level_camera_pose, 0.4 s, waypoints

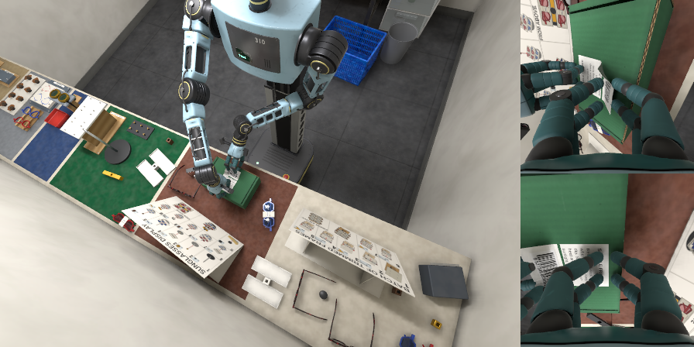R -284 1022 314, 2 100 3, -50 3 -86, 8, tips 18 -12 131, 19 12 130, -19 13 130, -19 -13 131. L -236 1007 407, -32 76 -56, 32 64 69, 9, tips 18 13 130, 19 -12 130, -19 -13 128, -19 13 133. Base. Camera 1112, -10 93 35, 99 11 0
R429755329502600503450503414008t500500500i500500500m500500500r500500500 L441752352468576444532564569009t500500500i500500500m500500500r500500500 B500500500

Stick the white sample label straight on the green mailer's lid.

R429757329502600503450504414026t501491503i500508503m500507503r500495502 L441752352468576444532564570011t500494501i500492501m500494501r500494499
